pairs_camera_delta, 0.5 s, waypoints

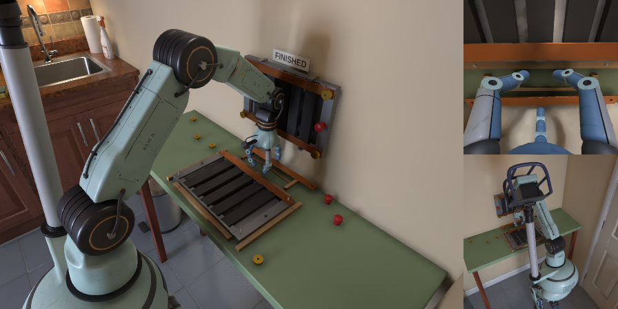R 110 34 1020, -1 82 58, -15 -57 81, 75, tips 0 -30 147, 27 15 147, -65 38 148. Base. Camera 677, -2 -80 -59

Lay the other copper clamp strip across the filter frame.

position x=+0 y=+3 z=+2 rotation rx=+0.0 ry=+0.1 rz=+0.0 grip=+4 thumb thumb_x=+0 thumb_y=+0 thumb_z=+0 index index_x=+0 index_y=+0 index_z=+0 middle middle_x=-5 middle_y=+2 middle_z=-1 | base forward=+0 left=+0 turn_left=+0.0
